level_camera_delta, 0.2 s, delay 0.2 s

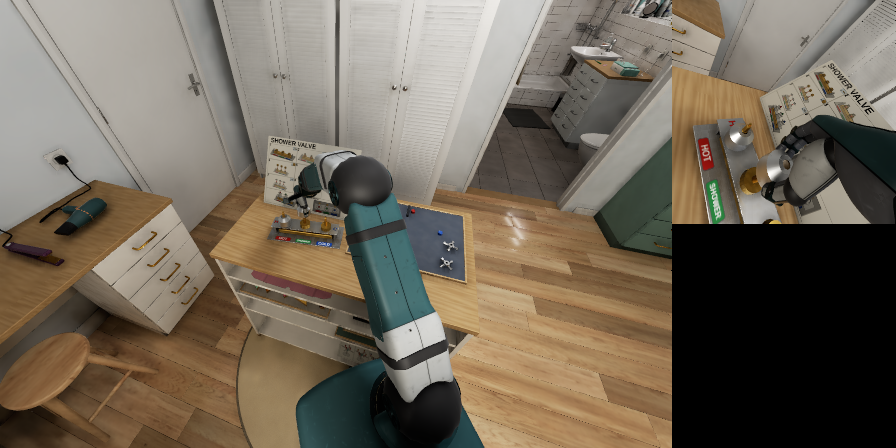R -127 636 718, 1 100 1, -37 -1 93, 44, tips 15 16 124, 24 74 125, 6 75 125. Base. Head -16 46. Camera 775, 0 71 71, 100 0 0

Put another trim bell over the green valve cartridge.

R499538500500499500485t500511499i500495500m500495498
